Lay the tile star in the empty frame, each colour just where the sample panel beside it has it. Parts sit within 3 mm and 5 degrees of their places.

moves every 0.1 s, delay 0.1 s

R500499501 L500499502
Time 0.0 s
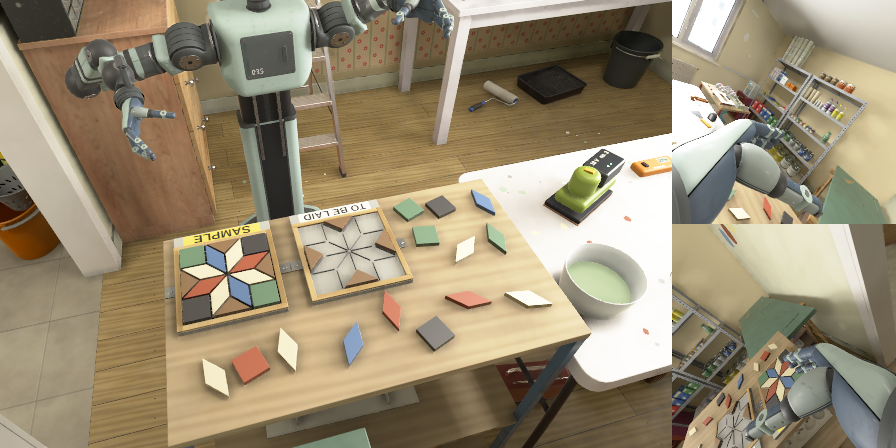C547 R398654463591514461459539417081t513490603i518589604m503590605r489590602e323668542 L537603479480510403402502521081t513510603i518411604m503411605r489410602e555609583

B503502502
B511506507
B521512514
L506503497 B531518521
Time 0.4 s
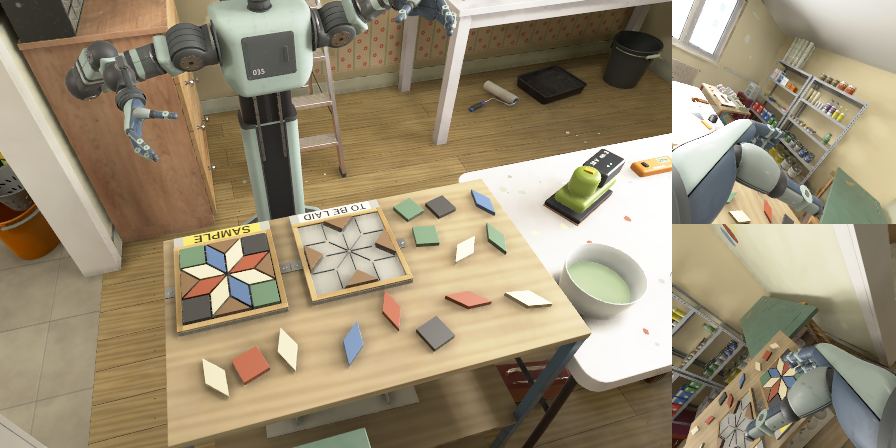C547 R402653459592513463461538417081t513490603i518589604m503590605r489590602e327668536 L541601479482510402402503519081t513510603i518411604m503411605r489410602e559609582

L508504496 B540524528
B546528532
B551531536
B553532537
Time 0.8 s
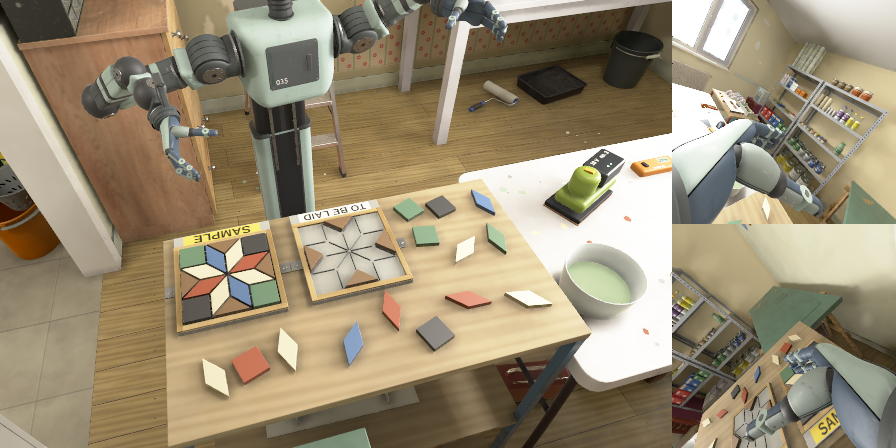C547 R434654440595514472468539413081t513490603i518589604m503590605r489590602e350667511 L571603473491510401400502509081t513510603i518411604m503411605r489410602e576610579

B554533537
B553532536
B548529534
B543526531
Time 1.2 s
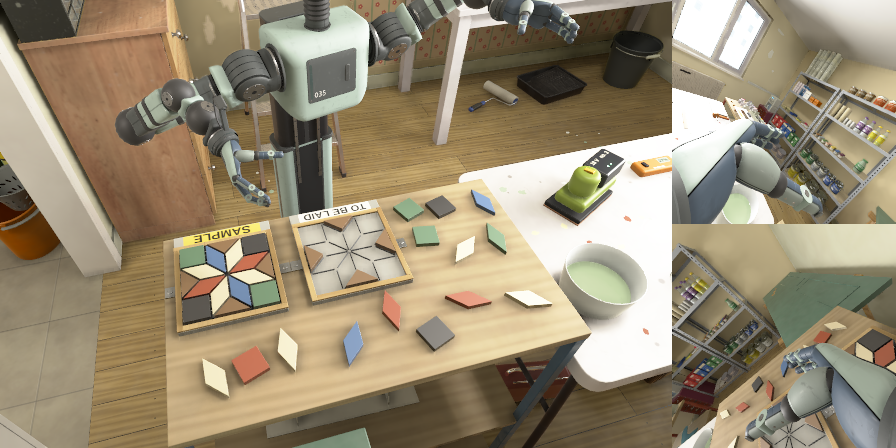C547 R471654423597514482478539410081t513490603i518589604m503590605r489590602e380668484 L604603470502510401400502498081t513510603i518411604m503411605r489410602e597609576

B535521525
B527515519
B517509512
B507504505
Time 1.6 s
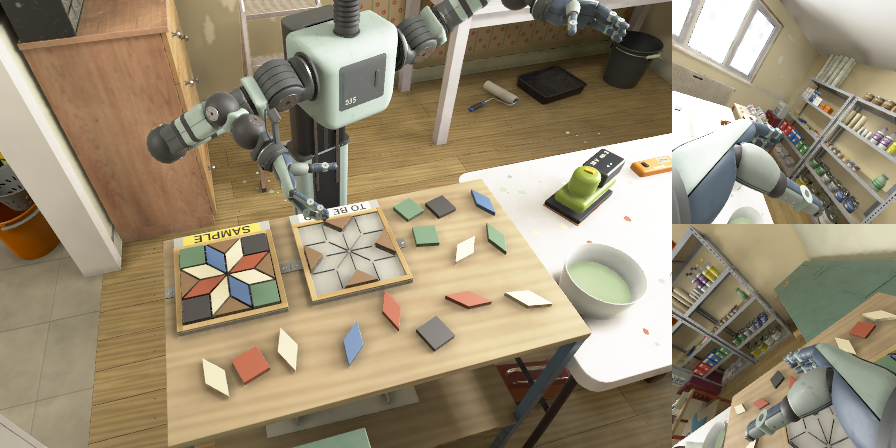C547 R492653416598514488484538409081t513490603i518589604m503590605r489590602e397668471 L622603472508510401400502492081t513510603i518411604m503411605r489410602e608609577

hold
hold
hold
hold
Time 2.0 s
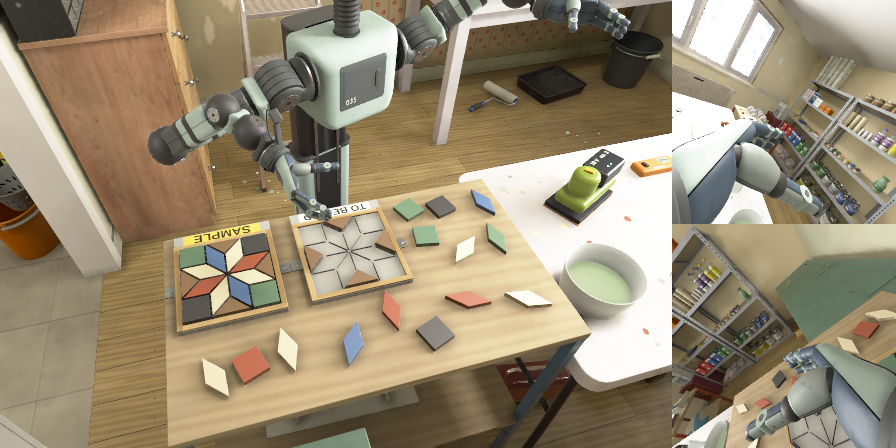C547 R491653417598514488484538409081t513490603i518589604m503590605r489590602e397668471 L620602472508510401400502492081t513510603i518411604m503411605r489410602e608609577

hold
hold
hold
hold
